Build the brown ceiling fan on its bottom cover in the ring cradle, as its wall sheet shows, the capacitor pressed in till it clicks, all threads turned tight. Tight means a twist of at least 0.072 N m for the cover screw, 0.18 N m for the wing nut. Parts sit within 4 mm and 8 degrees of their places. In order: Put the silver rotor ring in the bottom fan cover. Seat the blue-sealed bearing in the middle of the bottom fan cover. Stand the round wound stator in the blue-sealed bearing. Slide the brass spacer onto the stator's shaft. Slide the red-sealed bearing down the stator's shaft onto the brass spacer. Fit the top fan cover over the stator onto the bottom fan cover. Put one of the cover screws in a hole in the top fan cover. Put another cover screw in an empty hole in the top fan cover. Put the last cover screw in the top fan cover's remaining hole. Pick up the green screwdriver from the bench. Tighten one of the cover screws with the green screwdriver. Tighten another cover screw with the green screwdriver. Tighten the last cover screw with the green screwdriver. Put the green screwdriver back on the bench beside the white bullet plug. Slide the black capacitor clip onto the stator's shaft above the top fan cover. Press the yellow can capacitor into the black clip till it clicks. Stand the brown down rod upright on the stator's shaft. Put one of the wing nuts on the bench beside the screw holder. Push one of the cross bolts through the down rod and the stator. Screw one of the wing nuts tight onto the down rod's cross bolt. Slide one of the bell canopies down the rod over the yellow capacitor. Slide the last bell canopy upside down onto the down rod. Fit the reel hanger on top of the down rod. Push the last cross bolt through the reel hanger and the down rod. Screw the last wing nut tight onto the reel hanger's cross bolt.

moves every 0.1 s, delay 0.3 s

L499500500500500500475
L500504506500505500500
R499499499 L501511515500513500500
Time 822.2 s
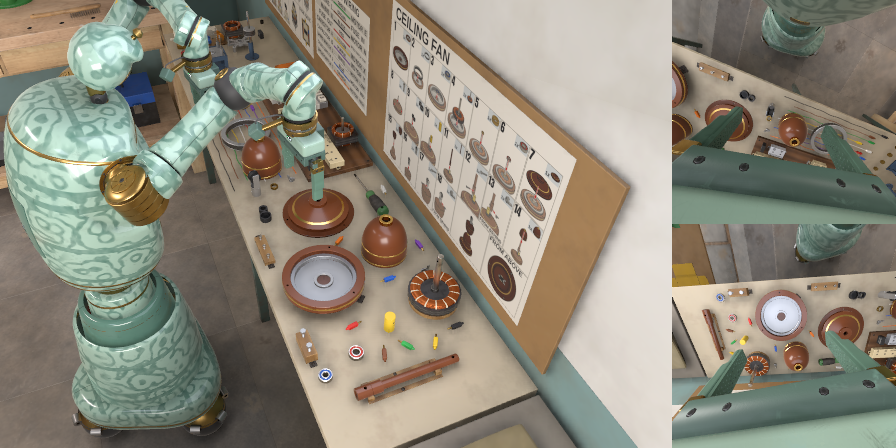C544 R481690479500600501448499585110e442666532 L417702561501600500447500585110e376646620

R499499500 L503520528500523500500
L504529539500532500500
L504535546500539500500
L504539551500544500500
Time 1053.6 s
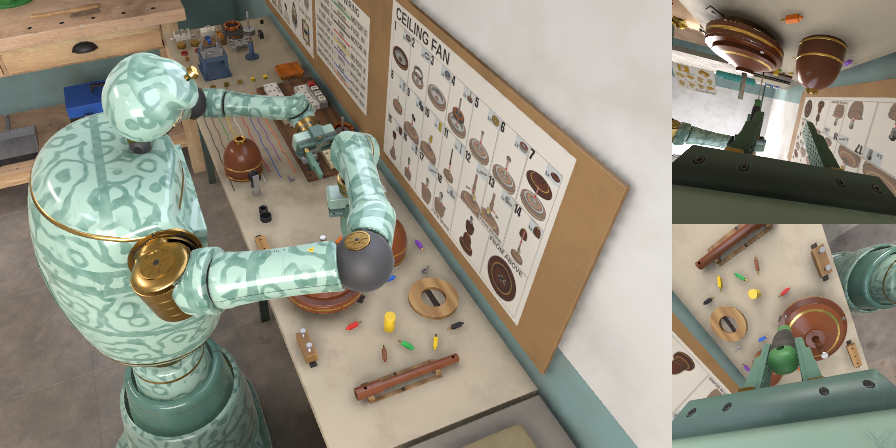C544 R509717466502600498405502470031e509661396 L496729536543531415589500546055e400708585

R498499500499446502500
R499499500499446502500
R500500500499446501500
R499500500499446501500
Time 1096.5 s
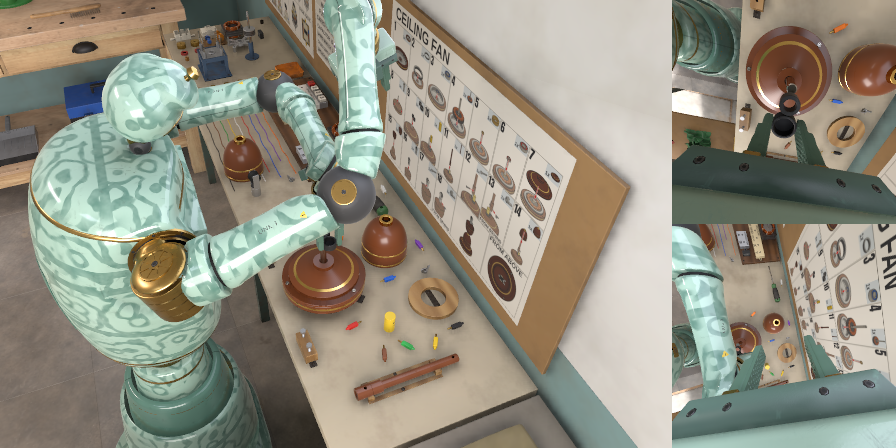C544 R516647493518591538588468535055e502648421 L495726470500600500593500537031e464671536

L499501502
L498502503500501500500
L498502504
L498502504500501500500
L499502504
L498502503500501500500
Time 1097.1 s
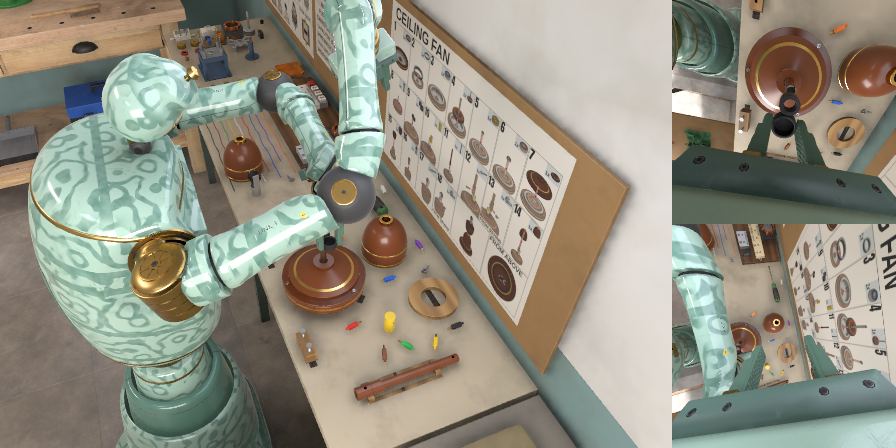C544 R516647493518591538588468535055e502648421 L495727471500600500593500537031e464671536

L498502503
L498502502
L499503501
L499504501
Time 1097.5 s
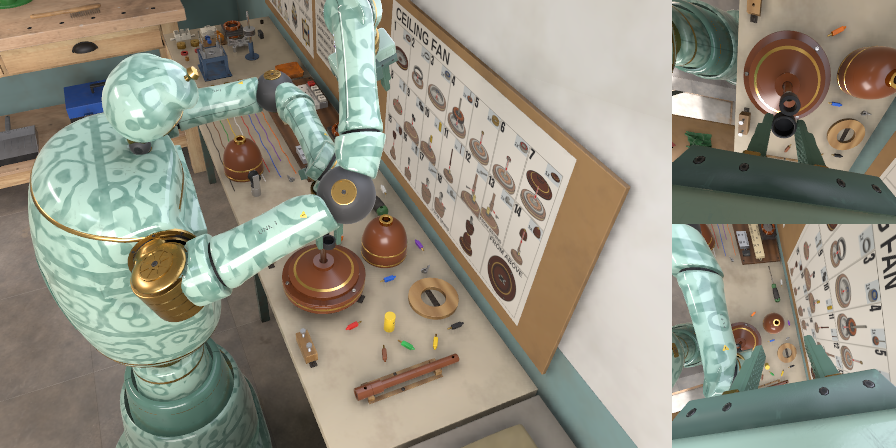C544 R516647493518591538588468535055e502648421 L494728473500600500593500536031e463672538

L500505501
L500504500
L500504500
L500499500
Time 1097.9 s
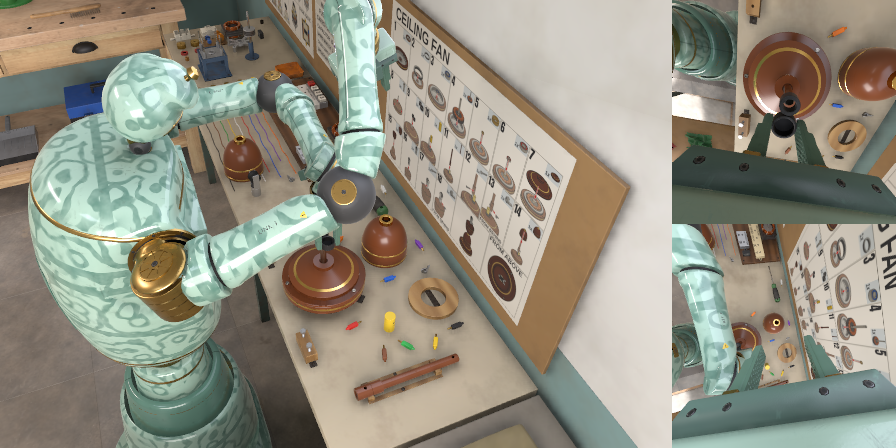C544 R516647493518591538588468535055e502648421 L494729473500600500594500535031e463673539

hold
hold
hold
hold
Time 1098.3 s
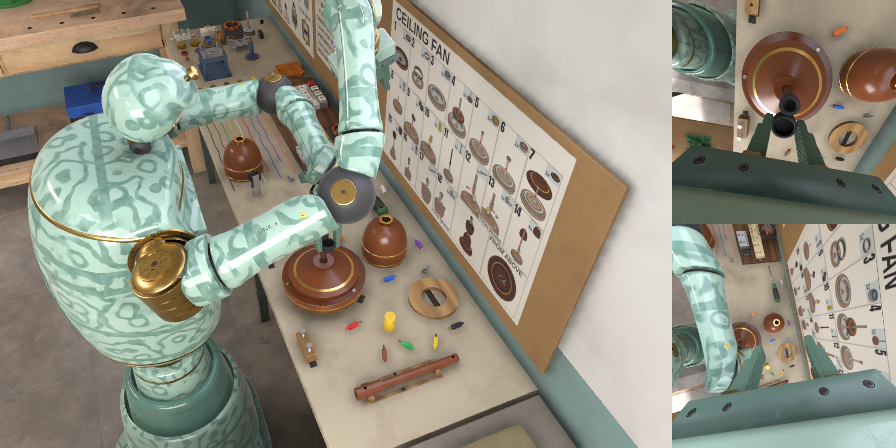C544 R516647493518591538588468535055e502648421 L494731474500600500594500535031e463674539

hold
L500494496501501500500
L501489492
L503490489
L503494489
L502497493
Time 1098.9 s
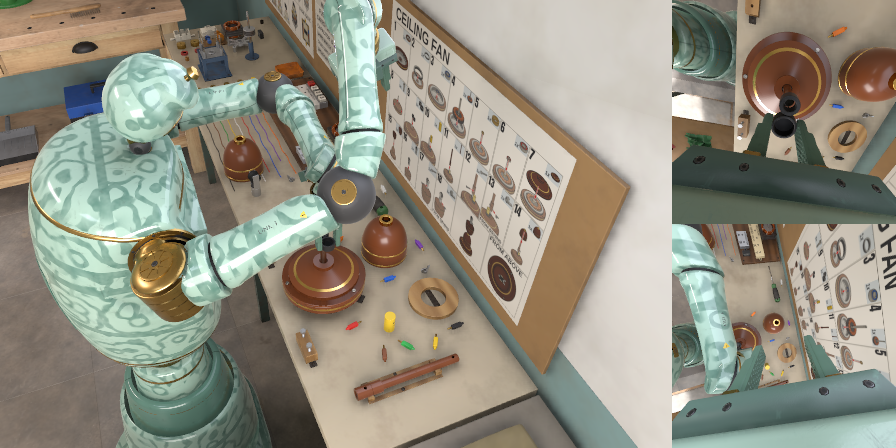C544 R516647493518591538588468535055e502648421 L494729473500600500594500535031e463673538

hold
hold
hold
hold
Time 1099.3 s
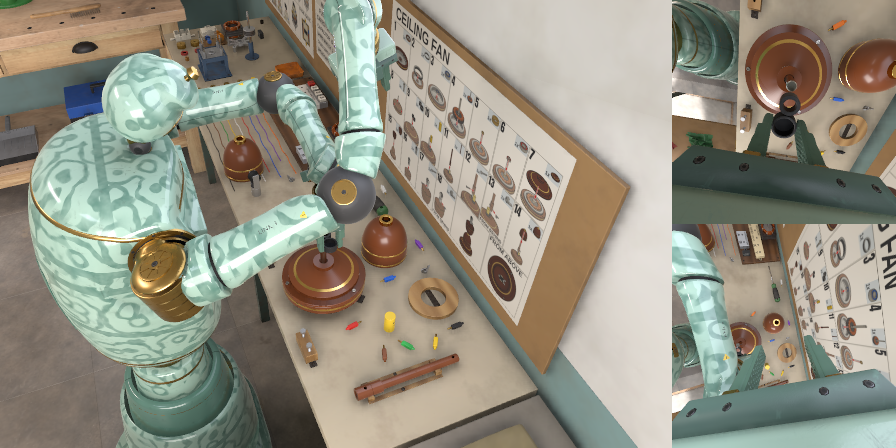C544 R516647493518591538588468535055e502648421 L495726469500600501594500534031e464671534

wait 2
L499500501
L499501502
L498502503
L498501504
L498501504
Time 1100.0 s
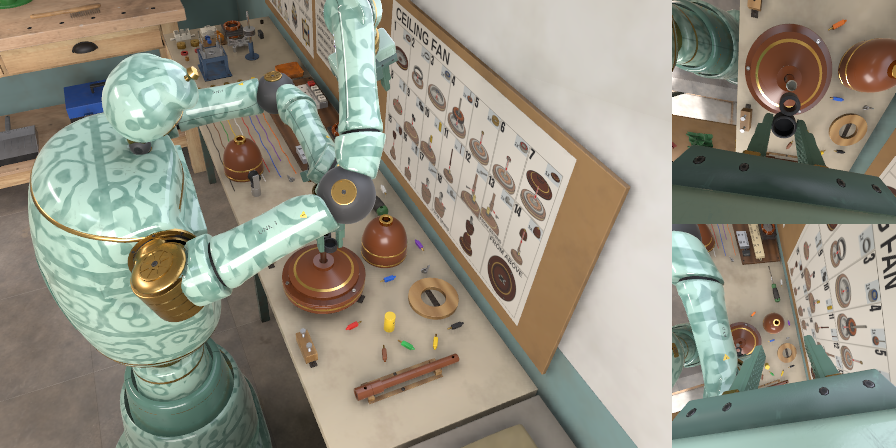C544 R516647493518591538588468535055e502648421 L495726469500600501594500534031e464671534

L498501503
L497502503
L498502504
L498502504
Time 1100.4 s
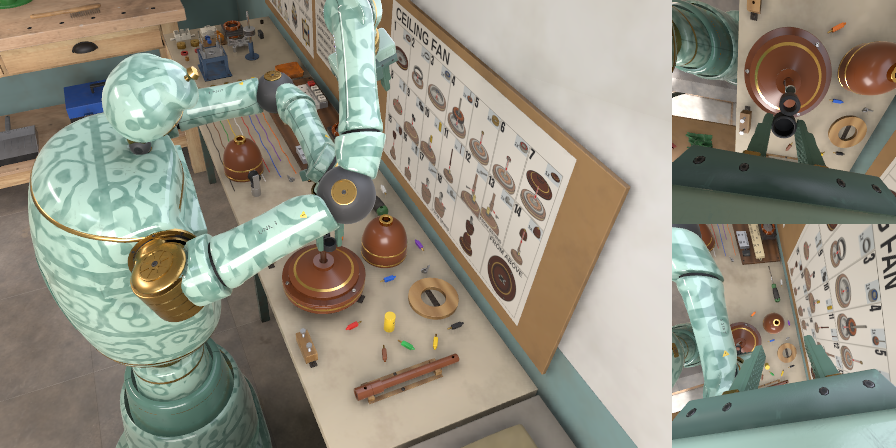C544 R516647493518591538588468535055e502648421 L495727471500600500594500535031e464671536

L498502503
L498502502
L499503501
L499504500
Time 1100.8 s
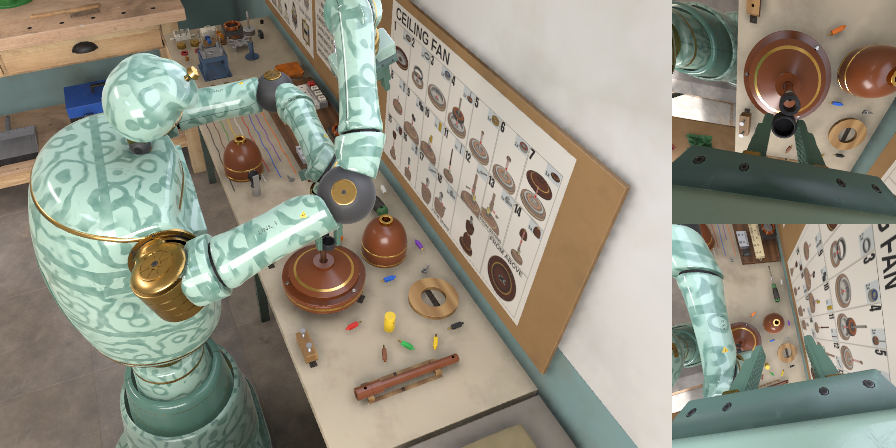C544 R516647493518591538588468535055e502648421 L494728472500600500594500534031e463672537

L499504500
L499504500
L499499500
L500498499
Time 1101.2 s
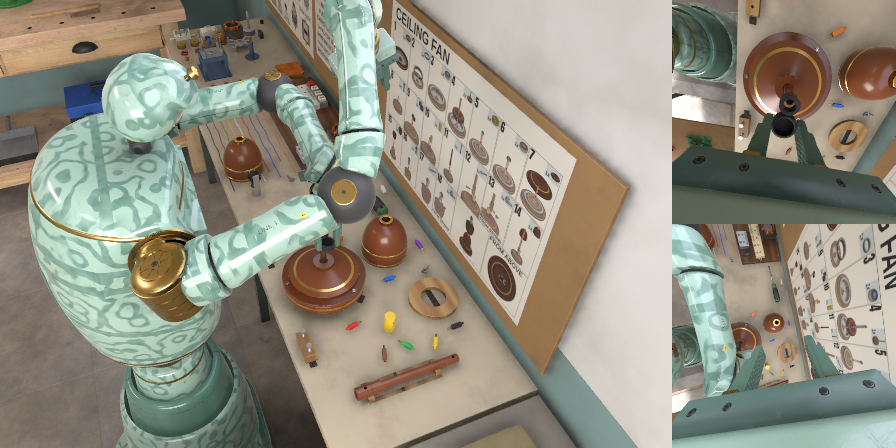C544 R516647493518591538588468535055e502648421 L494730473500600501594500535031e463673538

hold
hold
hold
hold
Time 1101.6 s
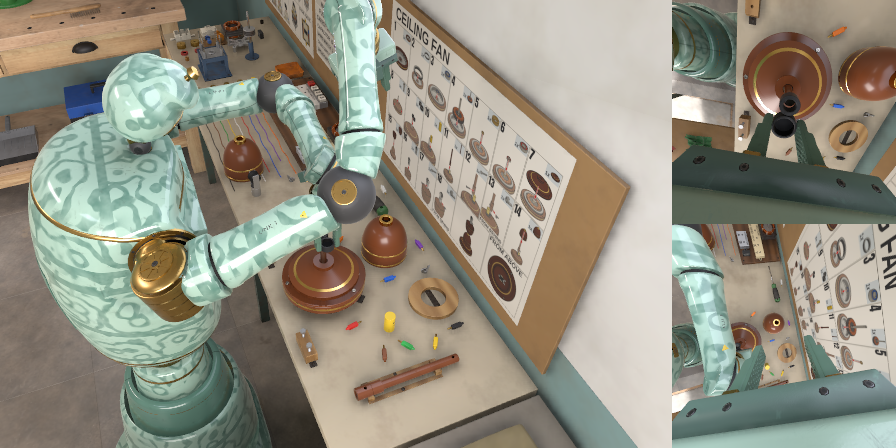C544 R516647493518591538588468535055e502648421 L494730473500600501594500534031e463673538

L501494497
L502489494500499500500
L503489491
L503494490
L502497493
hold
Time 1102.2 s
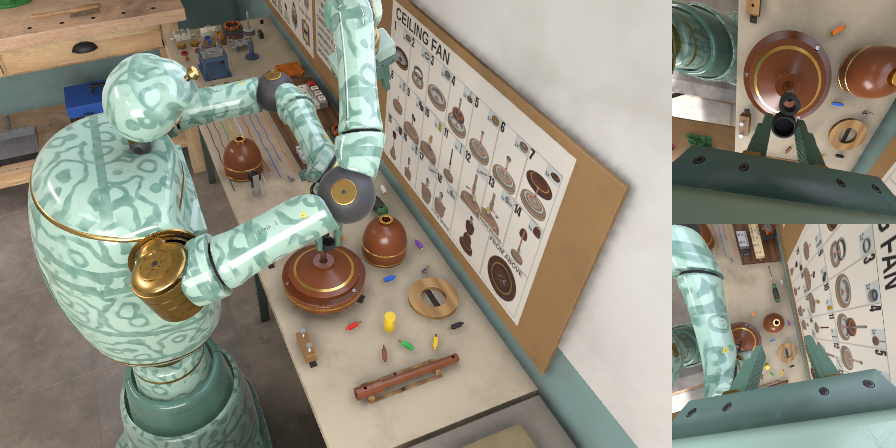C544 R516647493518591538588468535055e502648421 L494728472500600501594500535031e464671537

hold
L499500500
hold
hold
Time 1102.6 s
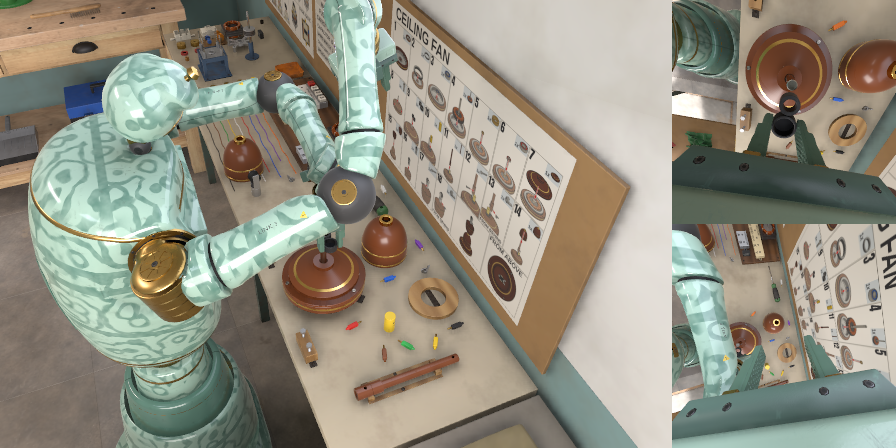C544 R516647493518591538588468535055e502648421 L495726469500600501594500535031e464670534

hold
L499500501
L499501502
L498501503
L498501504
L498501504
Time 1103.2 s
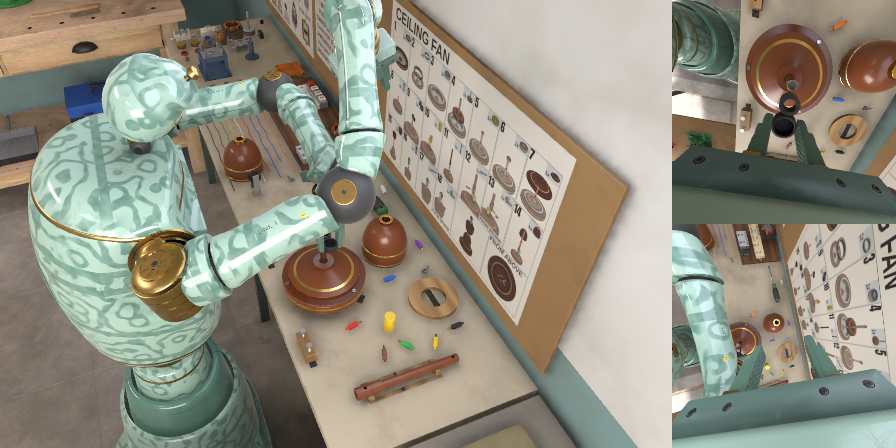C544 R516647493518591538588468535055e502648421 L495726469500600501594500535031e464670534

L498501504501500500500
L498501504
L498501504
L498502504
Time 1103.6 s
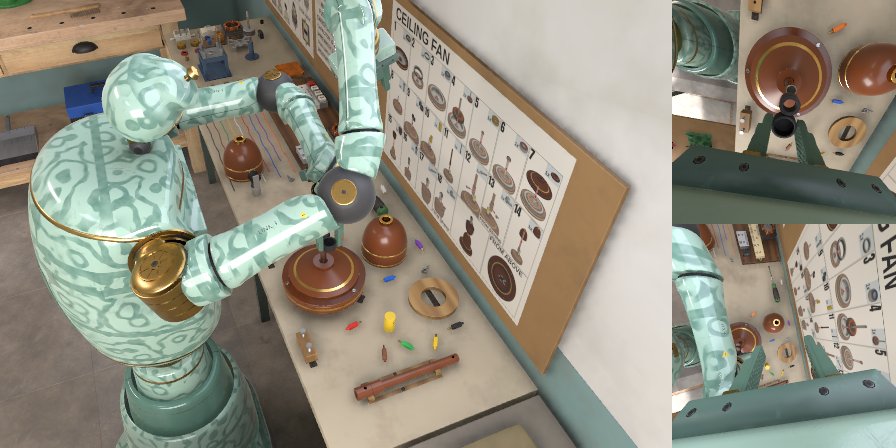C544 R516647493518591538588468535055e502648421 L495727471500600500594500535031e464670536

L498502504
L498502503
L498502503
L499502502
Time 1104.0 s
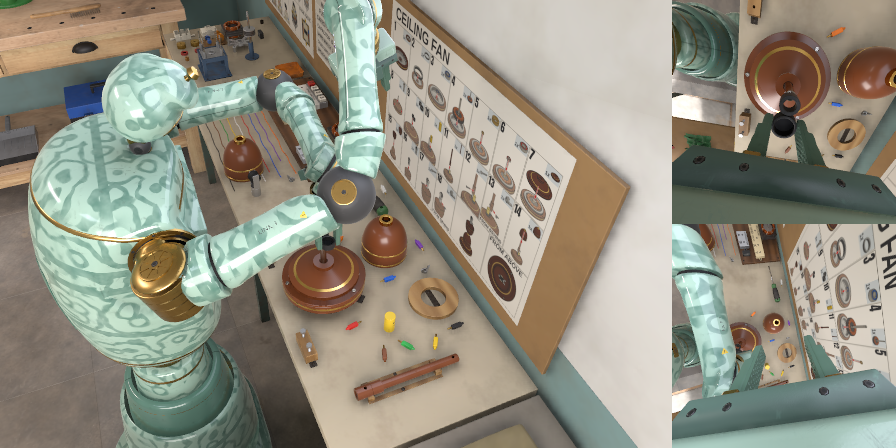C544 R516647493518591538588468535055e502648421 L494728472500600501594500535031e463671537

L499503501
L499504500
L499504500
L500503499
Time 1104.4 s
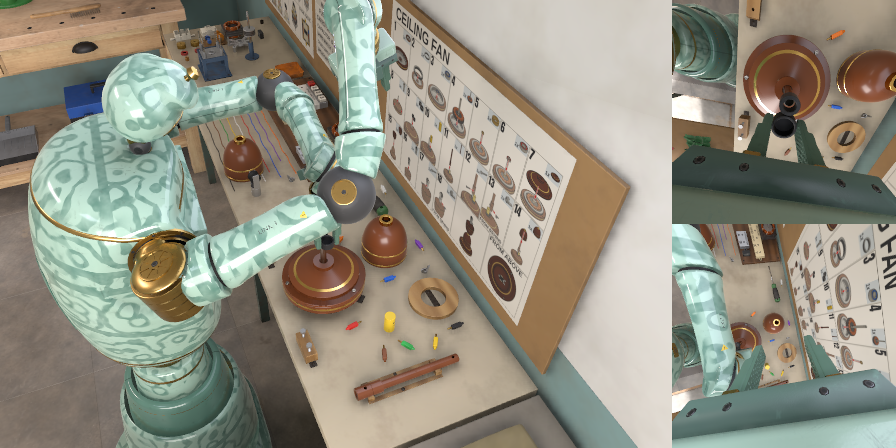C544 R516647493518591538588468535055e502648421 L493729474500600501594500535031e463671538

L499499500
hold
hold
hold
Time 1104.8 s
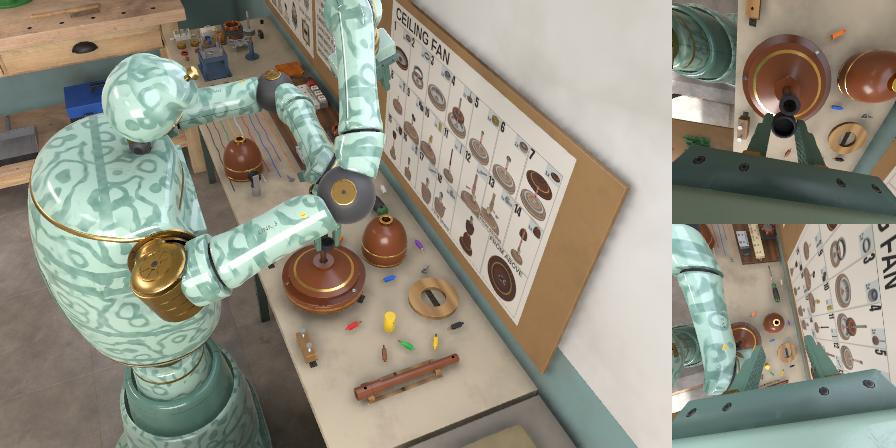C544 R516647493518591538588468535055e502648421 L493730474500600502594500535031e463672538

hold
L500500500
L501498499
L502493495500501500500
L503489491
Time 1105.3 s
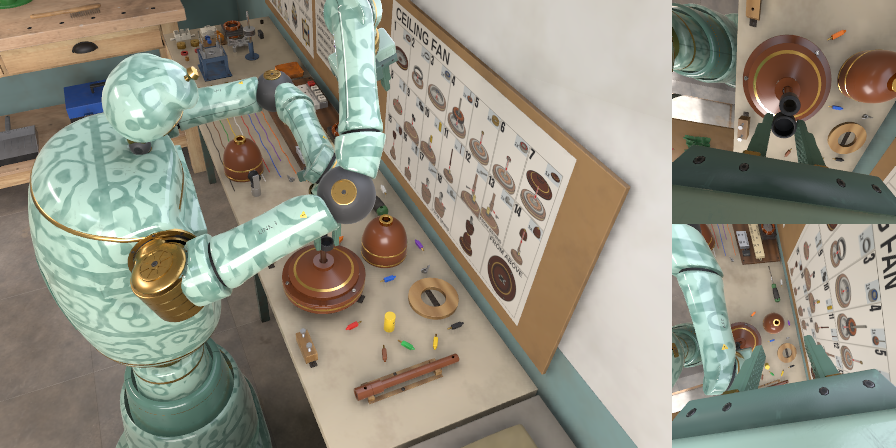C544 R516647493518591538588468535055e502648421 L493730474500600501594500535031e463672538

L504491488
L504495489
hold
L500499498
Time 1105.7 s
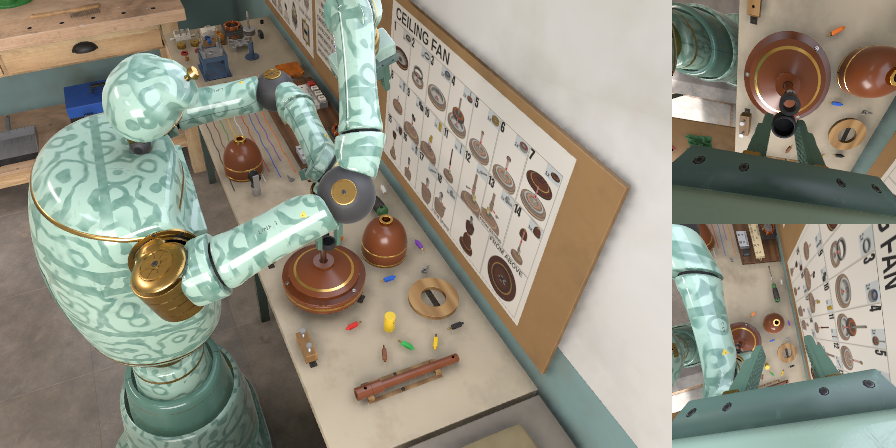C544 R516647493518591538588468535055e502648421 L494727471500600501594500535031e464670536

hold
hold
hold
hold
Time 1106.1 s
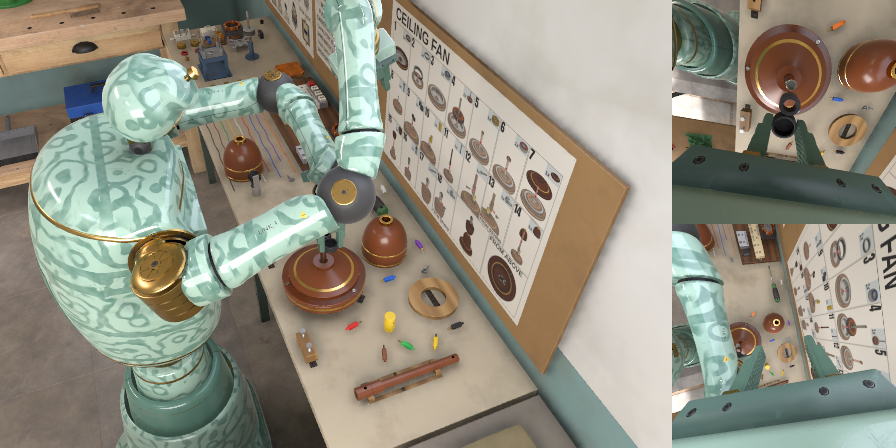C544 R516647493518591538588468535055e502648421 L495726469500600501594500535031e464670533

hold
L499500501
L499500502
L499501503
L499501504
L498502505
L498502505
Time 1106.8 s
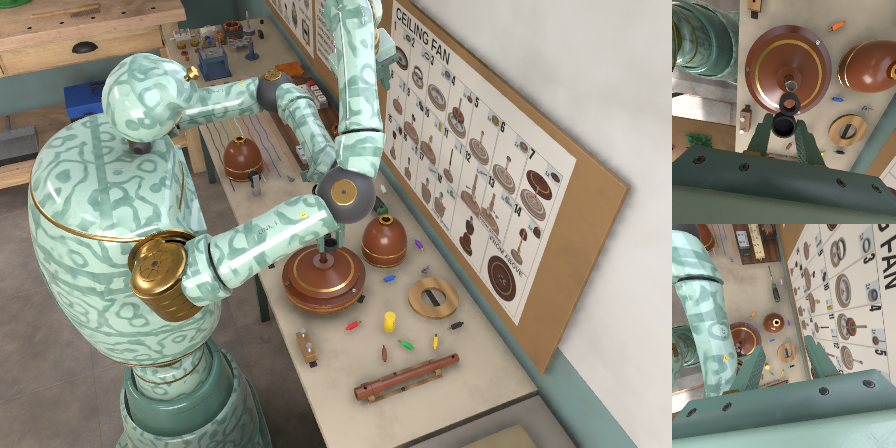C544 R516647493518591538588468535055e502648421 L495727470500600501594500535031e464670534

L498501504
L499501504
L499501504
L498502504
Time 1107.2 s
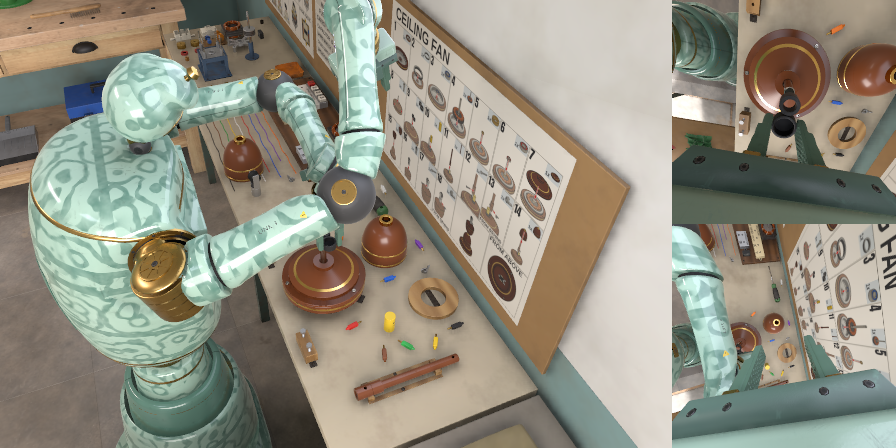C544 R516647493518591538588468535055e502648421 L495727472500600501594500535031e464670536

L498502503
L499503502
L499504501
L499504500
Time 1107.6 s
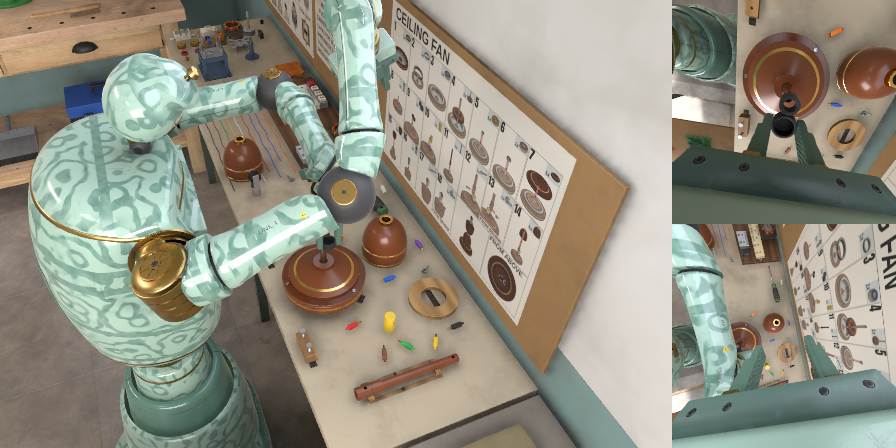C544 R516647493518591538588468535055e502648421 L494728473500600501594500535031e463671537

L499504499
L500504499
L500499500
hold
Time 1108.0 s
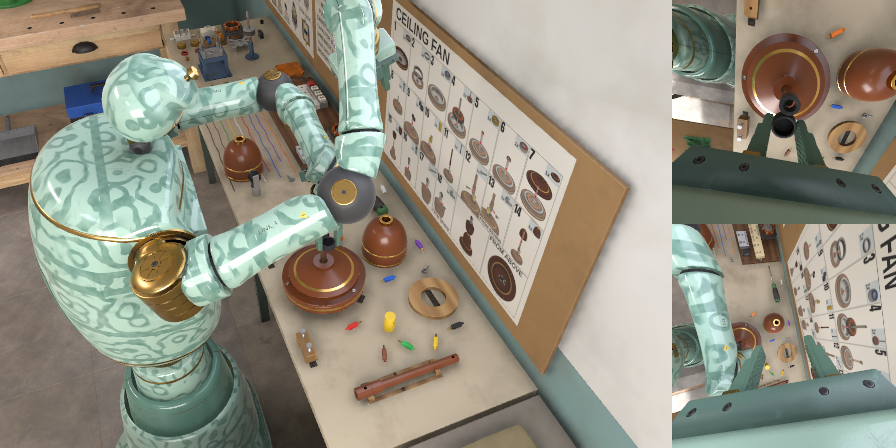C544 R516647493518591538588468535055e502648421 L494730474500600501594500535031e463672538

hold
hold
hold
hold
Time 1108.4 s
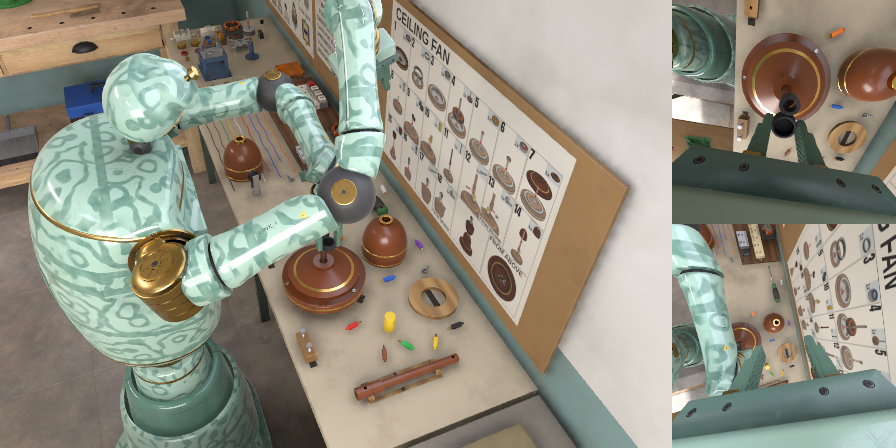C544 R516647493518591538588468535055e502648421 L494730474500600501594500535031e463672538

L501494496
L501489492
L502489489
L503494489
L501498493
L500499498
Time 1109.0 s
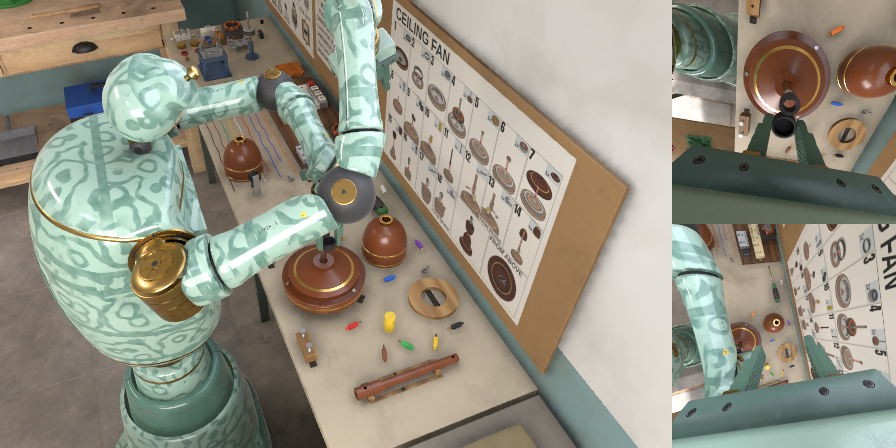C544 R516647493518591538588468535055e502648421 L495727471500600501594500535031e464670536

hold
hold
hold
hold
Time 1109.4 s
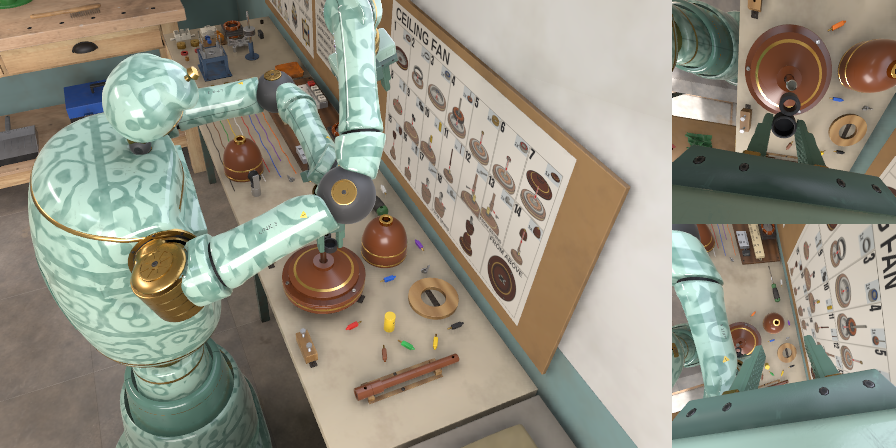C544 R516647493518591538588468535055e502648421 L495726469500600501594500535031e464669533

hold
L499500501
L498501502
L498501503
L498501504
L498502504
L497502504
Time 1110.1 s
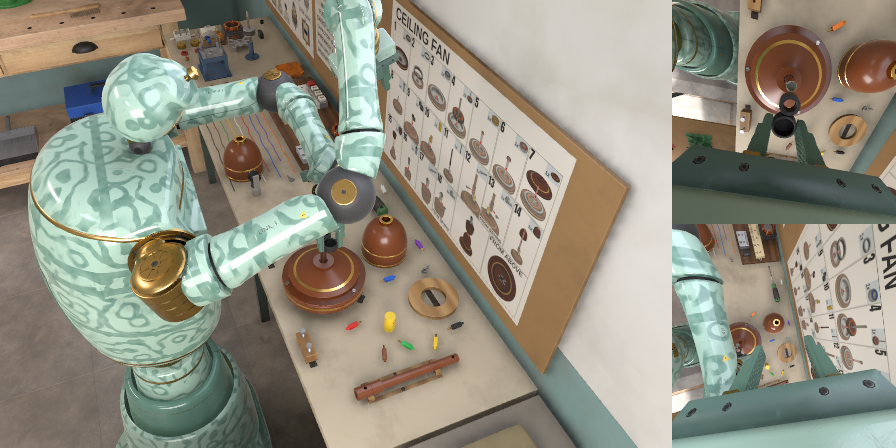C544 R516647493518591538588468535055e502648421 L495727470500600501594500534031e464669534

L497501503
L497501503
L498502503
L498502504
